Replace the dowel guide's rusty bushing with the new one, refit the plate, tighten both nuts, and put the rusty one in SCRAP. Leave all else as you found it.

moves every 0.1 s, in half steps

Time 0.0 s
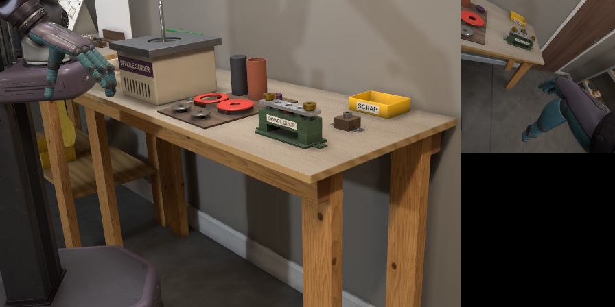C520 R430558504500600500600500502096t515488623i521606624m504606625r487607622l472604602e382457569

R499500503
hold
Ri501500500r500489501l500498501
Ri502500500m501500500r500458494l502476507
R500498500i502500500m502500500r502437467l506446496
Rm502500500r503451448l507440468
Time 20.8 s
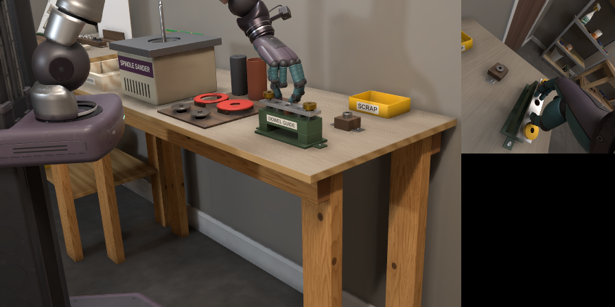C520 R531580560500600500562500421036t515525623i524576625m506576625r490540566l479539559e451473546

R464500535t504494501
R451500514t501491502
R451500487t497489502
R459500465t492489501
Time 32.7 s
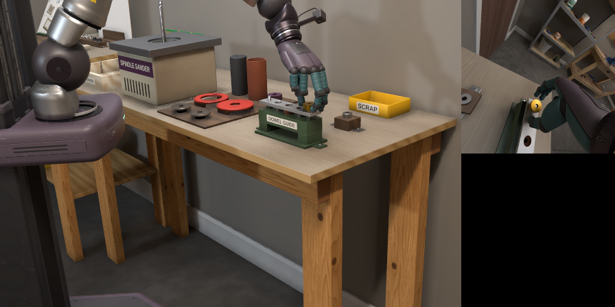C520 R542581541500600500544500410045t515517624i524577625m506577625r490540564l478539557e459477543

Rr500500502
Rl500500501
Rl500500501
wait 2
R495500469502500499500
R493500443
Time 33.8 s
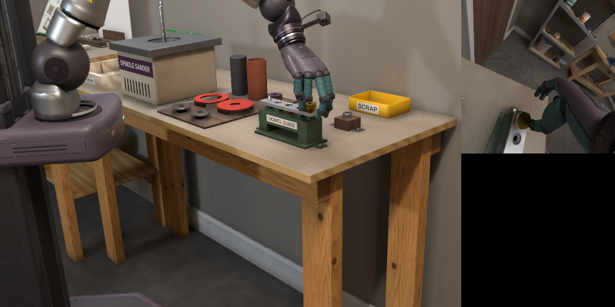C520 R544581530500600500544500410049t510513624i524577625m506577625r490540566l478539560e459476539

R547498505t506509500
R542498528t508506500
R519500544t508501500e519514510
R496500549t505498500e505506513
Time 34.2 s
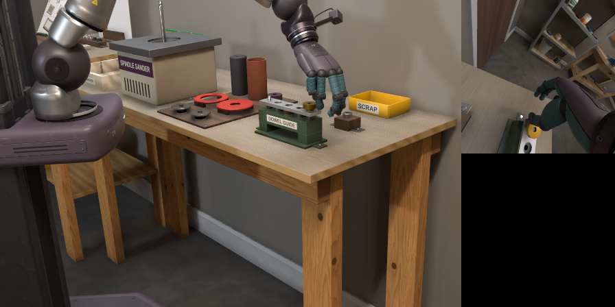C520 R550581534500600500544500410037t518524623i524577625m506577625r490540566l478539560e463479540

R470500538t502496501e489494510
R454500524t499492501e476486506
R449502497t496490501
R454502472t492490501
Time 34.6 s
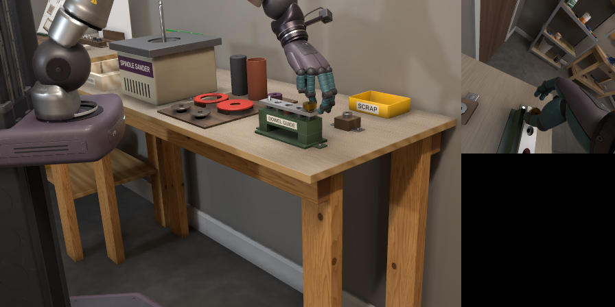C520 R544581538500600501544500410046t526516624i524577625m506577625r490540566l478539560e461478541

R473500453t489494501
R498498445t488502500
R523500454t490509499
R542500472t495513499
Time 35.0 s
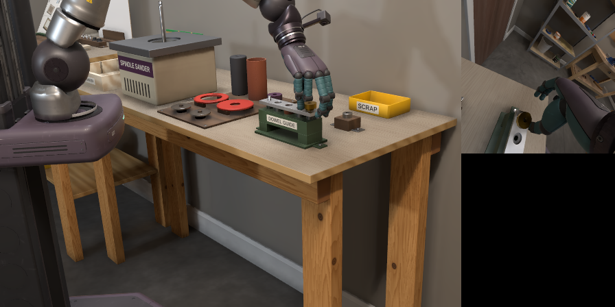C520 R544581530500600500544500410053t507509624i524577625m506577625r490540566l478539560e459477539

R546498501t502513500
R541498526t506511500
R520498544t509506501
R497500551t509500501
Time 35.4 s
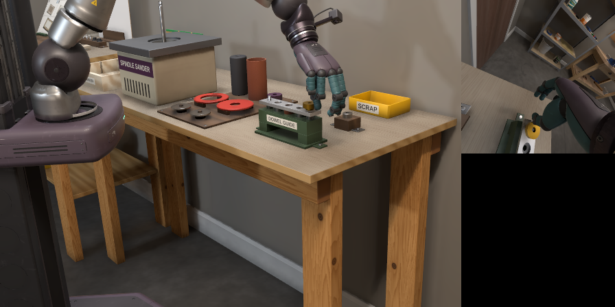C520 R549581532500600500544500410036t509526623i524577625m506577625r490540566l478539560e463479539

R472500542t508495501
R455502526t505489502
R448502500t500484502
R450502478t493480503
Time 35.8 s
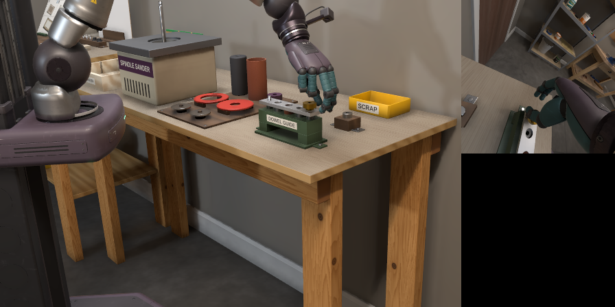C520 R545580537501600501544500410032t531530622i524577625m506577625r490540566l478539560e460478541

R467504458t490478503
R487504448t484480502
R515502451t481494500
R537500467t485507500e529516487
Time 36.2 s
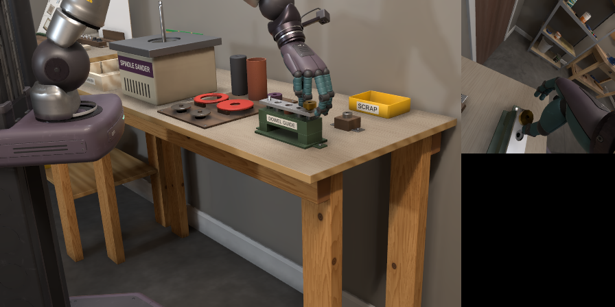C520 R543581532500600501544501410065t514497624i524577625m506577625r490540566l478539560e458476540

R547500491t486516500e536522495
R547498516t497519500e533520503
R527498538t508519501
R504498550t516514501
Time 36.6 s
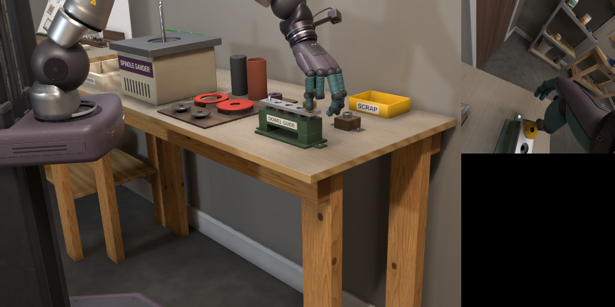C520 R549581532500600500544500410038t497524621i524577625m506577625r490540566l478539560e463479539

R476500544t517505502
R458500531t517495503
R449502506t513485504
R453502484t508477505
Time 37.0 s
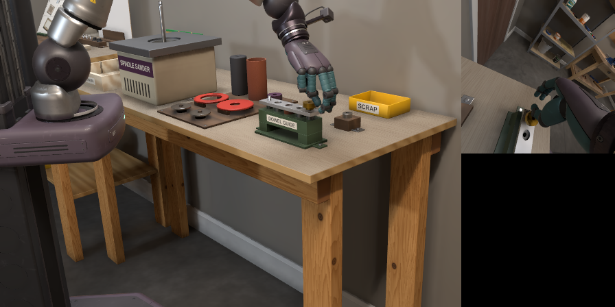C520 R545580535501600500543500410021t523541619i524577625m506577625r490540566l478539560e460477540

R473502469t501470506
R495504464t496465506
R519506472t492464505
R534506487t490466502
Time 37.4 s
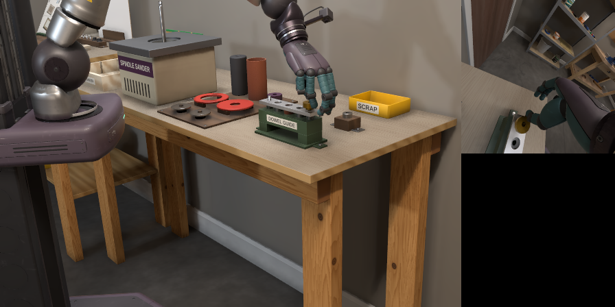C520 R544580530501600500543500410037t525525624i524577625m506577625r490540566l478539560e459476539

R538506512t489471500
R534504534t492475498
R516504553t496479498
R495504564t501479499
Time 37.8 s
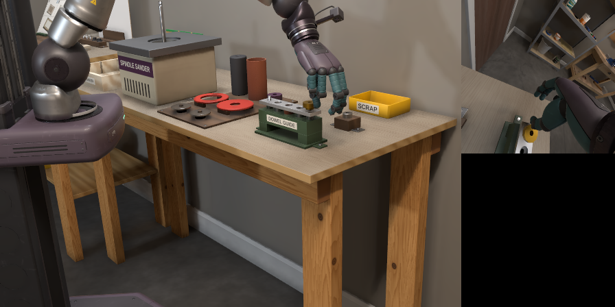C520 R550580531500600500543500410043t510518624i524577625m506577625r490540566l478539560e463479539

R463504567t503477499
R439506565t501472499
R443506541
Rt499507500e487492500
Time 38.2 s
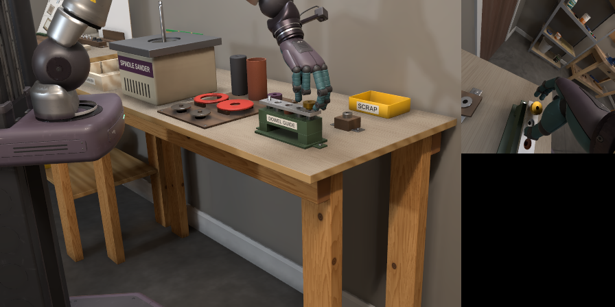C520 R543580541500600500544500410066t514496623i524577625m506577625r490540566l478539560e459477543

R488500504t501519501
Rt501519501
hold
hold
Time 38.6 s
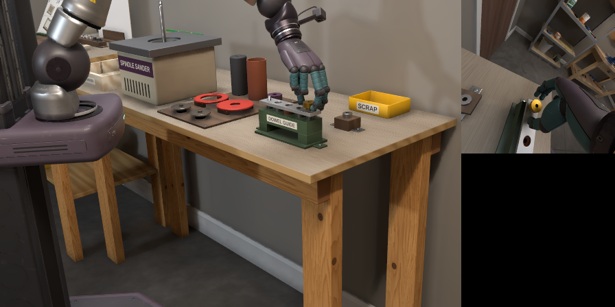C520 R542580541500600500544500410046t515516624i524577625m506577625r490540566l478539560e459477542

Rt500502500
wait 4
R496500471
R494500445
R500500430
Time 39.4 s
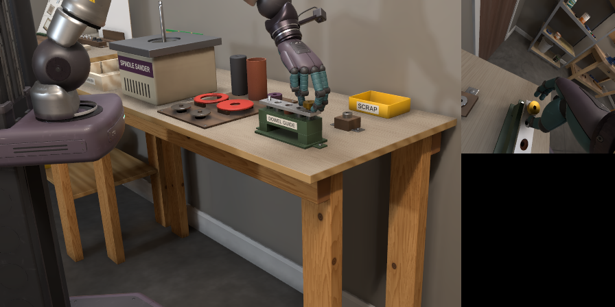C520 R542581538500600500544500410045t515516624i524577625m506577625r490540566l478539560e458476541

R510500436
R528498454t501506500
R543498475t504509500
R547498503t507509500
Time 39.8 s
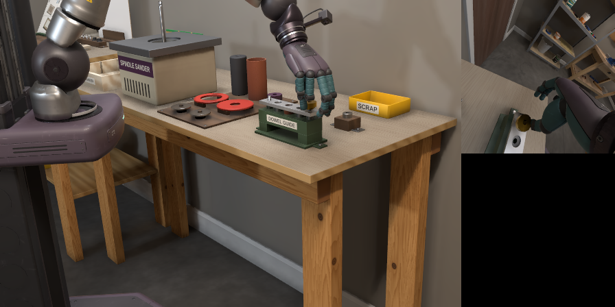C520 R544581530500600500544500410047t508515624i524577625m506577625r490540566l478539560e460477539

R541498526t509507500
R520500544t509502500
R497500551t507497500
R471498540t503495501
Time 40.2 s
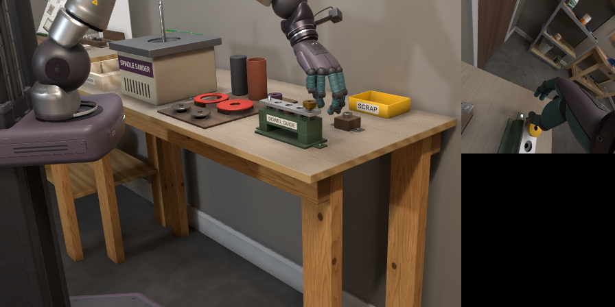C520 R549580535500600500544500410037t519525623i524577625m506577625r490540566l478539560e463479541

R455498521t500493501
R451500496t496491501
R457500473t492492501
R476500454t490495501
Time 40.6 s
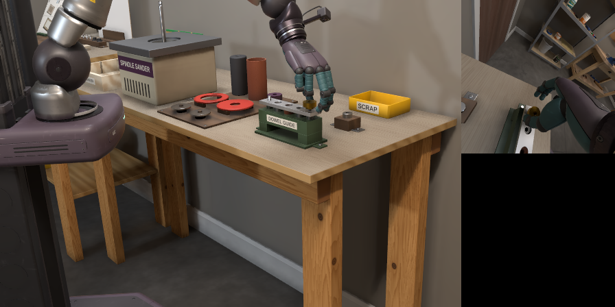C520 R543580537500600501544500410050t525512624i524577625m506577625r490540566l478539560e459477541

R497500445t489502500e500498478
R523500454t490510499
R542500472t495515499
R547498500t502516500
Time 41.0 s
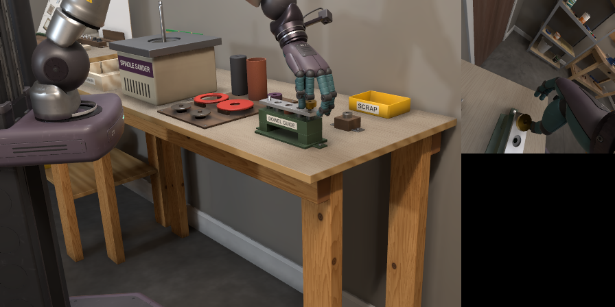C520 R545580530500600500544500410049t506512624i524577625m506577625r490540566l478539560e460477539

R541498526t506511500
R518500543t506504500
R494500546t505500500
R469500536t504496501
